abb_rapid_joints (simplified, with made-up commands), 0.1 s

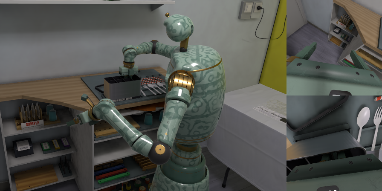R joints 91 55 -81 126 -131 115 -95, 406 -216 78, -1 1 -100, -80 -61 0, 16. L joints 17 52 -1 122 -138 69 160, 535 298 92, 71 -41 -57, -49 -87 1, 110. Torso joints 274. Base. Camera 103 1429 782, 11 -90 -42, -99 -15 7
T_ROB_R: MoveAbsJ [91.2,54.7,-80.9,126.0,-131.0,115.4,-94.8], v10, fine, tool0;
T_ROB_R: g_MoveTo 15.8;
T_ROB_L: MoveAbsJ [17.4,52.2,-1.5,121.7,-137.5,69.0,159.6], v10, fine, tool0;
T_ROB_L: g_MoveTo 110.0;
Set_torso [274.2];
Set_base [0.0,0.0,0.0];

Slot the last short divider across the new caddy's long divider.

T_ROB_R: MoveAbsJ [91.2,54.8,-80.9,126.2,-131.1,115.4,-94.7], v10, fine, tool0;
T_ROB_R: g_MoveTo 20.2;
